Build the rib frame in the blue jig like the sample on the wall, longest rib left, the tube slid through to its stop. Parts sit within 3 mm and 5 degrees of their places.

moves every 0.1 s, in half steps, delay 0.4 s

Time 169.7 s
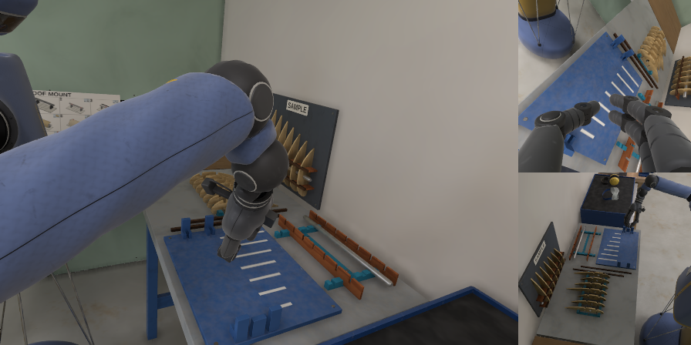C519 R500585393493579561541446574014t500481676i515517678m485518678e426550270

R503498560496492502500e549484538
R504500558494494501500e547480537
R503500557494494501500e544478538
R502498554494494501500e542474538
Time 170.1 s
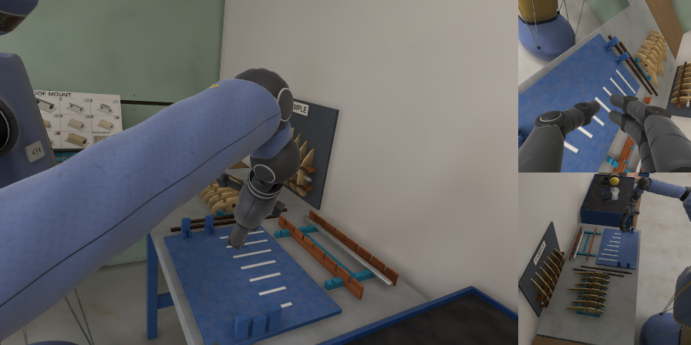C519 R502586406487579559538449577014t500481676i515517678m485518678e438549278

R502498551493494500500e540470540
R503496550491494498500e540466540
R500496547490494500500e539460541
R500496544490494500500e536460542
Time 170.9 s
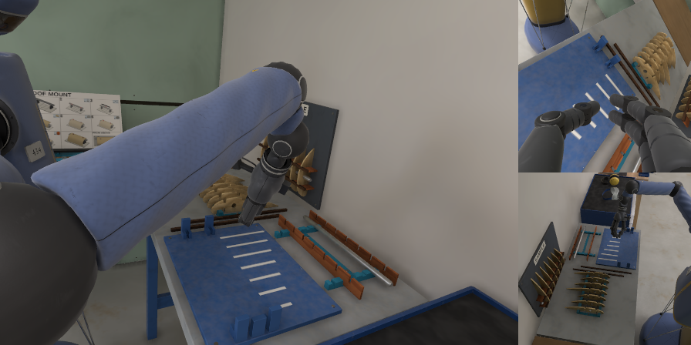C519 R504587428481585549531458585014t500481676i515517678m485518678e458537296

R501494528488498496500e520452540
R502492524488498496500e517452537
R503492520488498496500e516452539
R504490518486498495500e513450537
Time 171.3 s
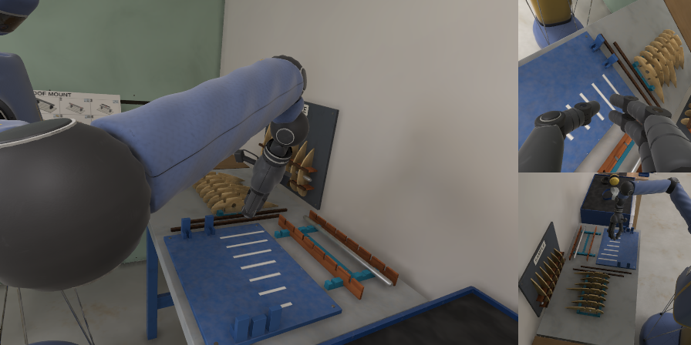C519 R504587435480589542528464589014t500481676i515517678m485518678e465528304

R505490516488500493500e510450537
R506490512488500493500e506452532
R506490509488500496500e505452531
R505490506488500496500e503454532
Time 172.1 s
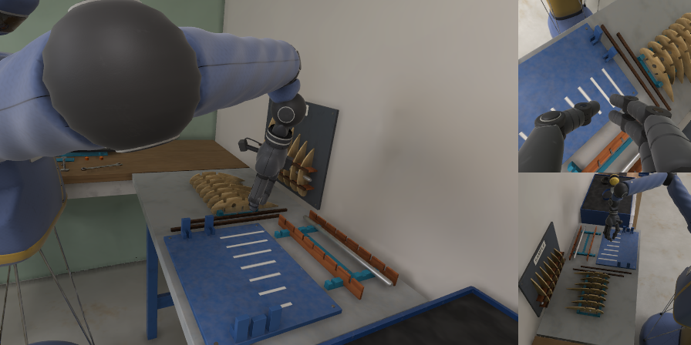C519 R507585441484595526525478594014t500481676i515517678m485518678e471506320

R508486499489502494500e497460525
R507486498489502494500e495462524
R507486498491502496500e493464522
R507486498492502494500e493468520
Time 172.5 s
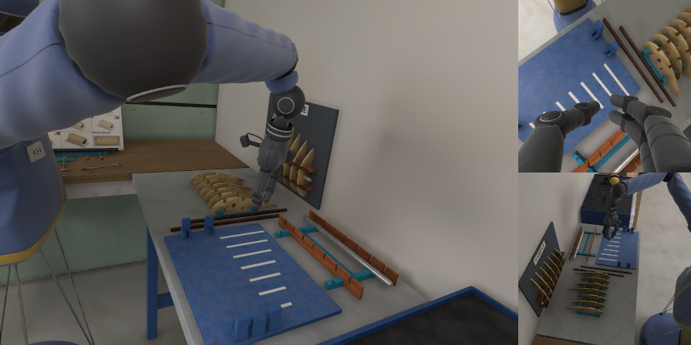C519 R510583441489598518526486596014t500481676i515517678m485518678e470496327

R505486496492502494500e493470520
R506486495492502494500e494472518
R506486495492504494500e494474518
R505486496494504495500e494476515
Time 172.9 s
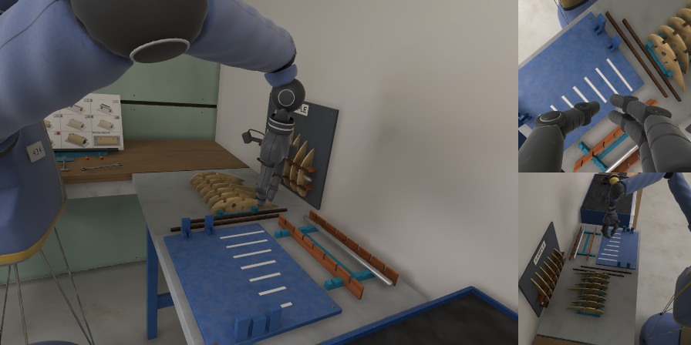C519 R512580440492599511527491596014t500481676i515517678m485518678e469488332

R504488495494502495500e495480514
R504488495495502496500e495482514
R502488497495502496500e496484512
R502490497e497488510
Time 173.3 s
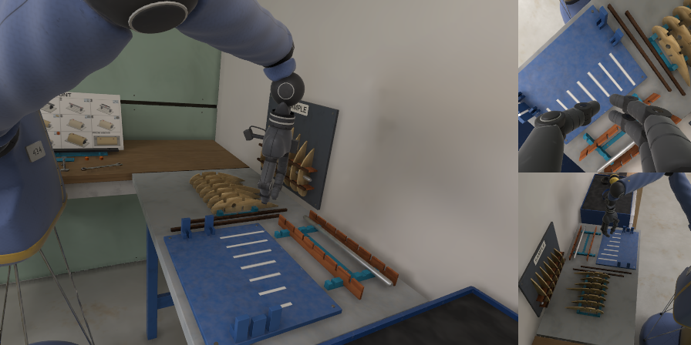C519 R514578439496600506529495596014t500481676i515517678m485518678e467481336

R502490497497500498500e498492509
R501492498497502498500e498492509
R500492500497502498500
hold
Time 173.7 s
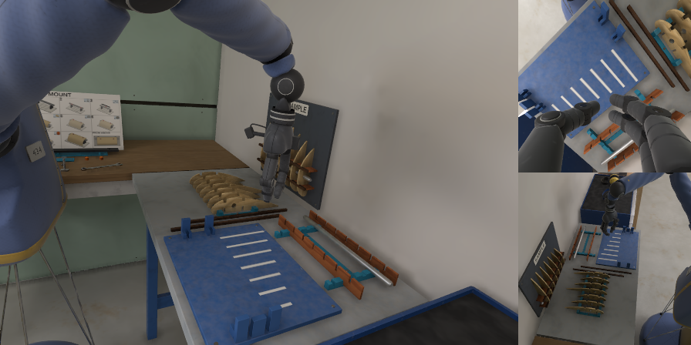C519 R515576437499600502530498595014t500481676i515517678m485518678e466476338

R497496500
hold
hold
hold
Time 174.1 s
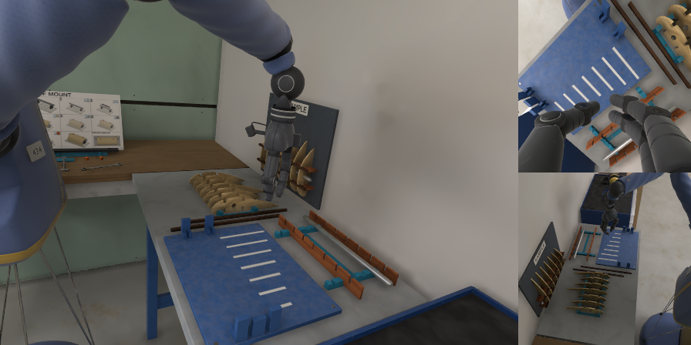C519 R516575437500600500531500595014t500481676i515517678m485518678e465474340

R509502502500506500500t500498500i500502500m500502500e497490510
R522506504500514500500e496482519
R536510505501524498500e504494518
R546514504501530498500e517514515
R553520502501534498500e524524515
R556522502502536497500e525526516
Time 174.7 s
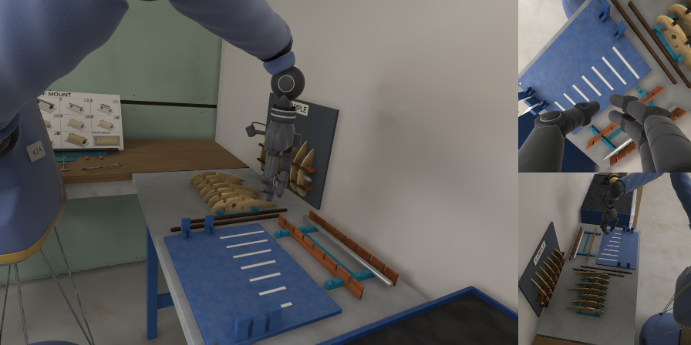C519 R517575436500600500532500595015t500480676i515518678m485518678e464472341

R558520503502536497500
R556518504502536497500
R556520504501536496500
R556520504501536496500
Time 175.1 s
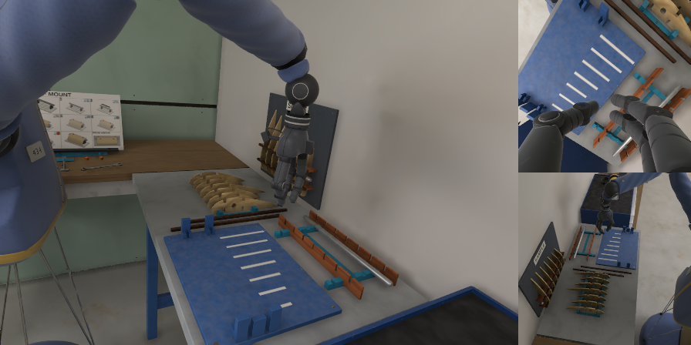C519 R527579437500600501550499586018t500479676i515519678m485520678e467473345

R555524506501534496500
R551530505502532497500e525528523
R545548503501528498500
R538564503500522497500
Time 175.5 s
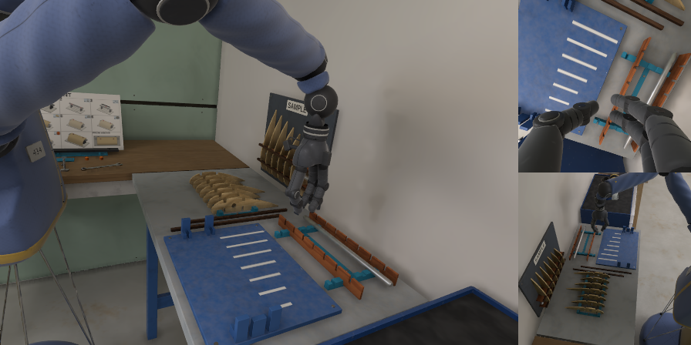C519 R539584437502600502571497570018t500479676i515519678m485520678e472478349

R524572505500514497500
R512564504500508497500
R502546501e518544493
R497526500e512532494
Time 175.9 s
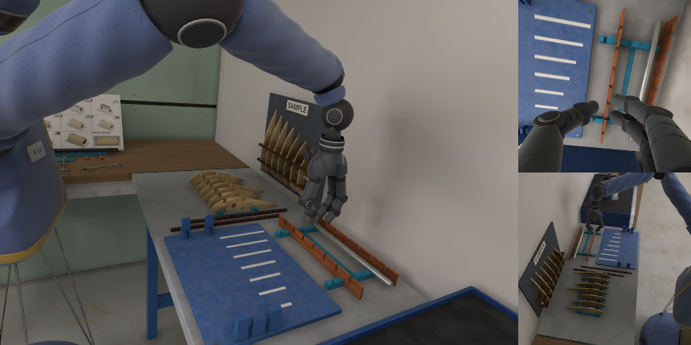C519 R551591438503600502585496552018t500479676i515519678m485520678e477483354

R496510502
R498500503
hold
hold
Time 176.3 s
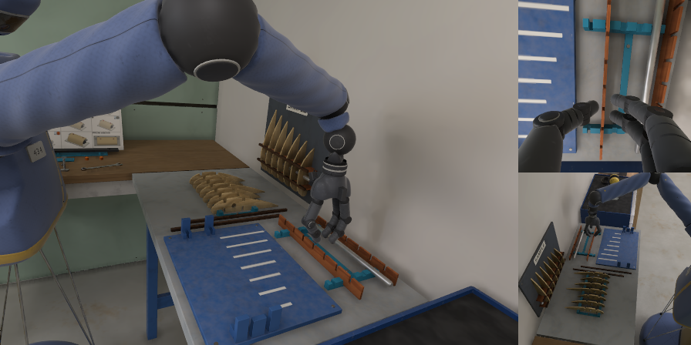C519 R555605439504600501589496546018t500479676i515519678m485520678e481492355

hold
R495496504
R494498505502500501500
R494504505
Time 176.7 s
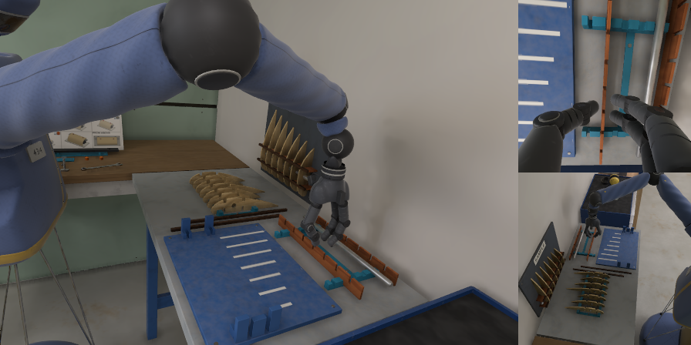C519 R555607439505600502589495546018t500479676i515519678m485520678e482494355

R498510503
R499516502
R499522502
R497528500
R497528500
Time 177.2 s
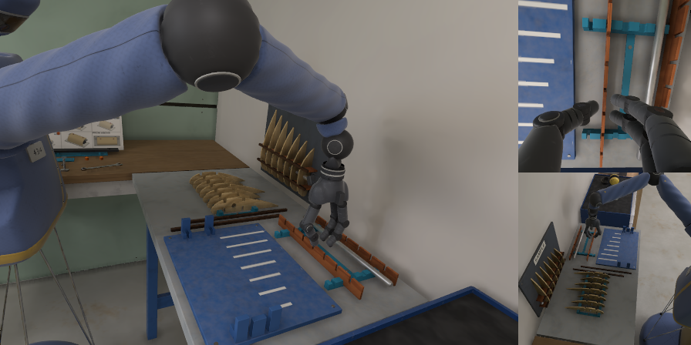C519 R554608439504600502589495546018t500479676i515519678m485520678e482494355

R497522500
R499512502
R498504503e502504504
hold
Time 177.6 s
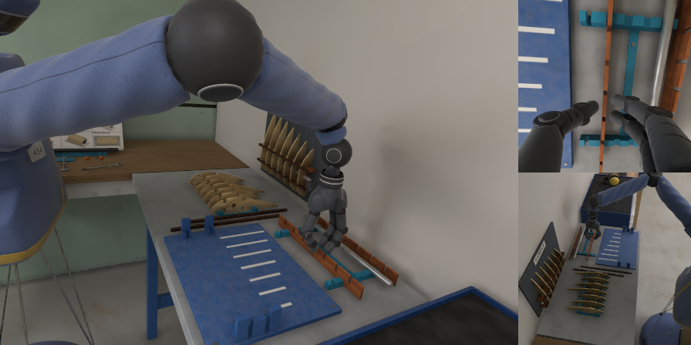C519 R554613439504600502589496546018t500479676i515519678m485520678e483497355

hold
hold
Rt500504500i500495500m500495500
Rt500505500m500494500
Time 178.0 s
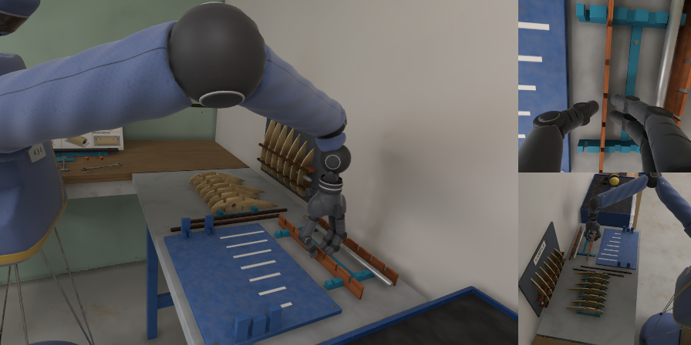C519 R554616440504600502589495546018t500479676i515519678m485520678e484499355

Ri500495500
Rt500505500i500494500m500494500
Rt500505500i500495500m500494500
Ri500494500m500494500
Rt500501500i500497499m500498499
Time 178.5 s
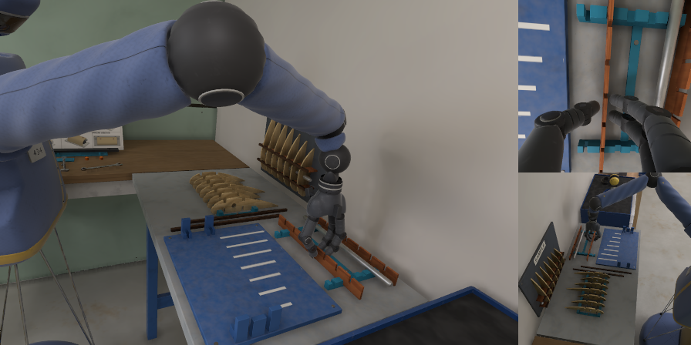C519 R554616440504600502589495546012t500482676i515516678m485517678e484499355

Rt500508496i500493497m500493496
Rt500517492i500488494m500487494
Rt500523488i500483492m500482492
R497494500
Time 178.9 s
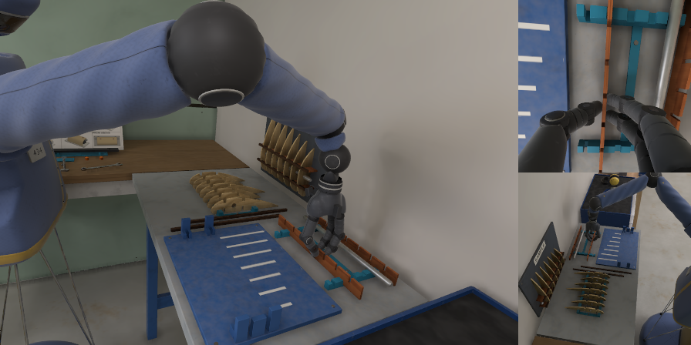C519 R554616440504600502589495546003t500486677i515512679m485512679e484499355

R497480500i500483492m500482492
R497462500
R497440500
R496424502e488466503
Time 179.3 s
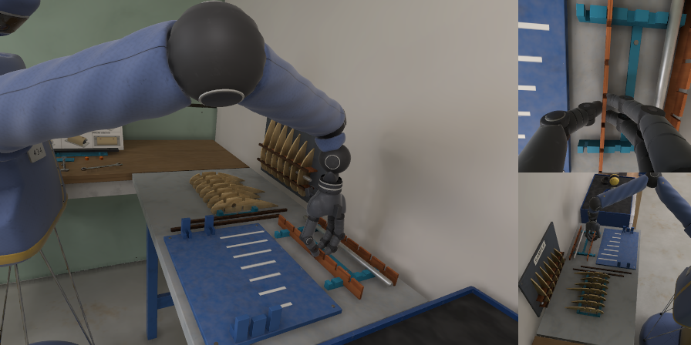C519 R554616440504600502589495546000t500487676i515510678m485510678e484499355

R488420499e484462498
R476430492e481468486
R459450482500500500500e479482467
R443470473e477490451
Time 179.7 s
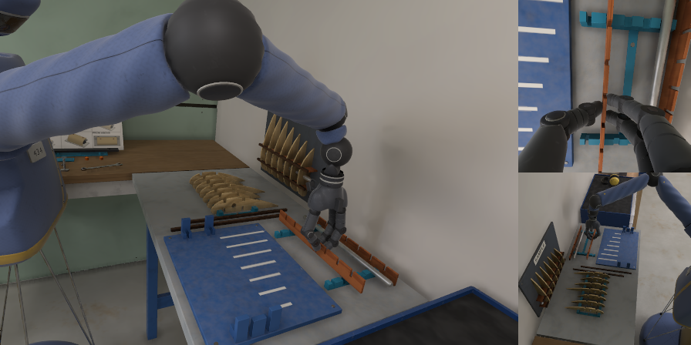C519 R554610439504600502589495546000t500488676i515510678m485510678e483496354

R427486464502500501500e473498435
R415492460e470504426
R406496456e467510421
R403498453500498503500e465512419
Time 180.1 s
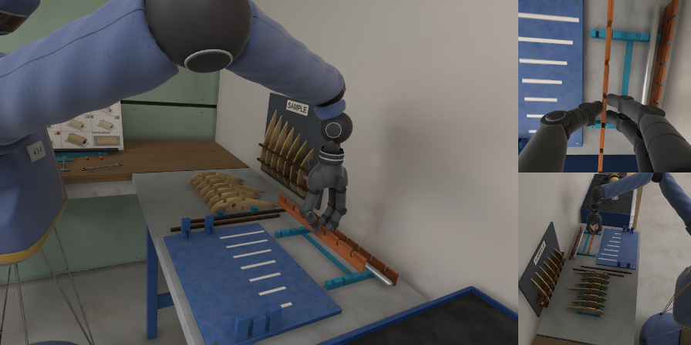C519 R550596437505600503589495546000t500488676i515510678m485510678e478489350

R401498452502500504500e461514419
R403498453e459516420
R404498454500500503500e460520426
R408498457e461520432
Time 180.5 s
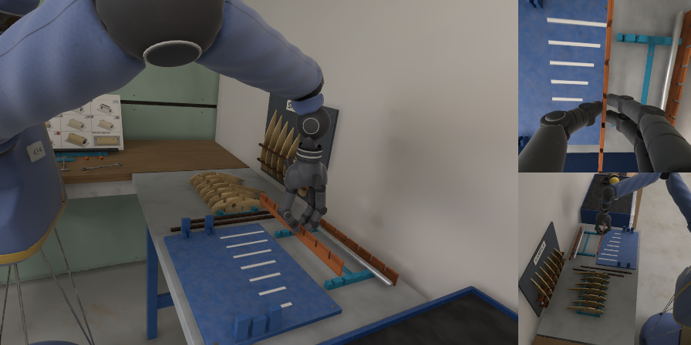C519 R534594429505600504589494546000t500488676i515510678m485510678e471488335

R421498462500500503500e464518441
R435500470e471518451
R459506482500500503500e484516468
R479512495
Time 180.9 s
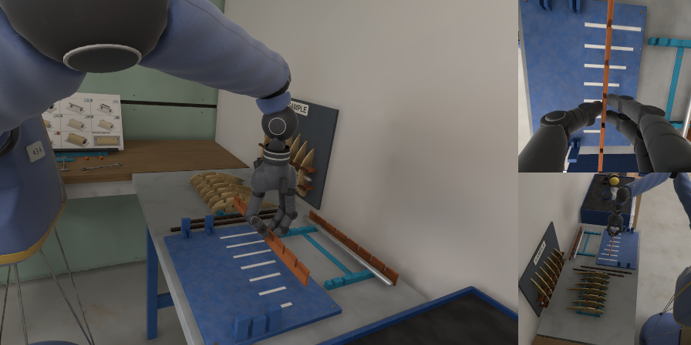C519 R514595419504600505589494546000t500488676i515510678m485510678e462491318

R493510500
hold
hold
hold
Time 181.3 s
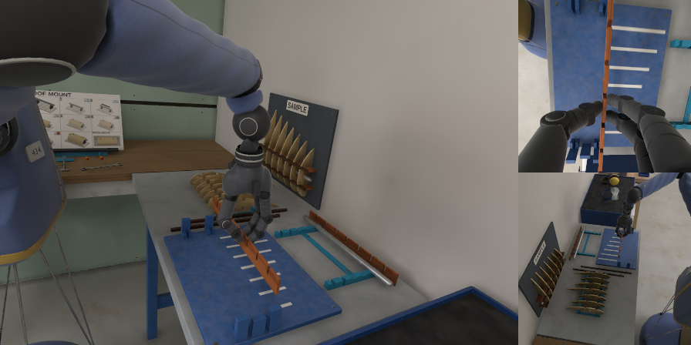C519 R501595412504600506589494546000t500488676i515510678m485510678e456493308

hold
hold
hold
R496510502
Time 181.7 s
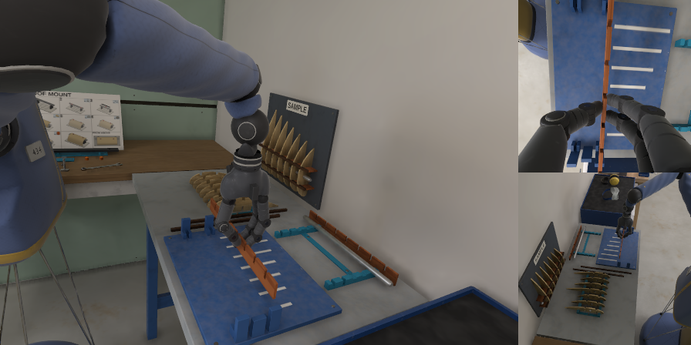C519 R500597412503600506589495546000t500488676i515510678m485510678e456494308

R498520503503500500500
R500520500
R500510497
R498504499498498499500
R498504499
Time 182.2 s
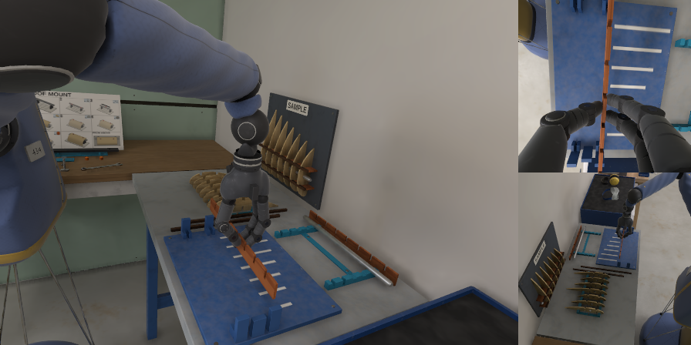C519 R500597412503600506589495546000t500488676i515510678m485510678e456495308

R499504502497500498500
R498506503497500498500
R496512505497500498500
R495520504497500498500
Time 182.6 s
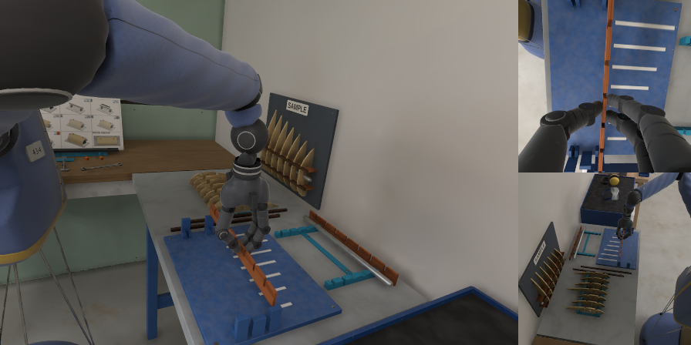C519 R500601412503600506589494546000t500488676i515510678m485510678e457497307

R496522502e506508505
R497518500e503506502
R497512500
R496508502
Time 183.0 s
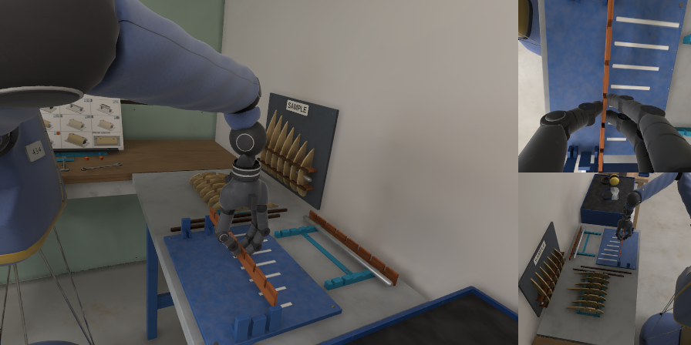C519 R500603412504600504588494546000t500488676i515510678m485510678e458497309

hold
R499500502
hold
hold
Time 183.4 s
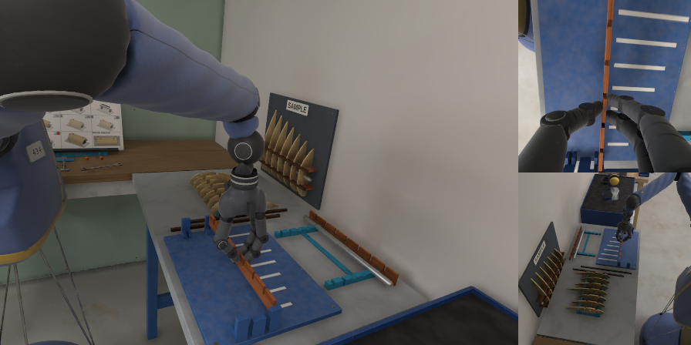C519 R500608412505600503588494546000t500488676i515510678m485510678e459498310

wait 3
R496498502
hold
R496500502
R497502500
R497506500
R497508500
